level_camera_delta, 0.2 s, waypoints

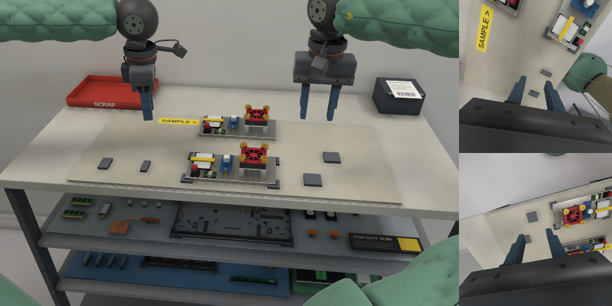R 180 378 681, 0 100 0, -99 0 12, 43. L -186 428 780, 0 100 0, 13 0 -99, 38. Camera 569, 0 58 82, 100 -1 0

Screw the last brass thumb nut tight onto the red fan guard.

done
